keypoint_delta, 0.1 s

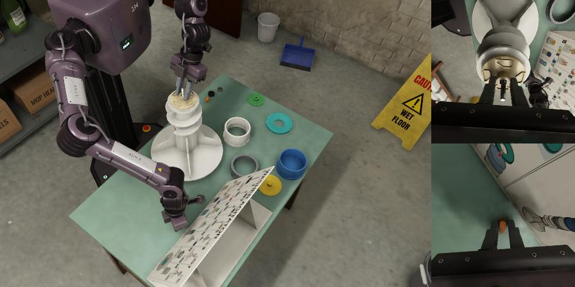R -106 1198 499, 0 100 0, 39 0 -92, 18. L -87 859 807, -22 94 -26, 76 0 -64, 25. Base. Camera 1915, 2 82 58, 100 -2 0

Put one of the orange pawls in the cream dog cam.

R501499500503501491496501507 L500503500492501507507501494 B500500500
